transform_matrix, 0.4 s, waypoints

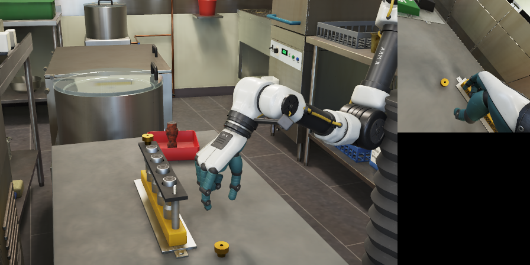R 546 -214 87, -1 0 -100, 100 5 -1, 33, tips 15 14 124, 15 80 125, 6 44 74, -10 40 66, -21 39 60. Base. Camera 1088 447 538, -56 -76 -34, -81 59 0
matrix: -0.053 0.999 -0.006 0.546 0.999 0.053 -0.003 -0.214 -0.003 -0.006 -1.000 0.087; gripper: 0.033; thumb: 0.015 0.014 0.124; index: 0.015 0.080 0.125; middle: 0.006 0.044 0.074; ring: -0.010 0.040 0.066; little: -0.021 0.039 0.060
base: 0.000 0.000 0.000

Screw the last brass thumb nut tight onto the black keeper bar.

matrix: -0.432 0.902 -0.003 0.587 0.902 0.432 -0.002 -0.157 0.000 -0.004 -1.000 0.042
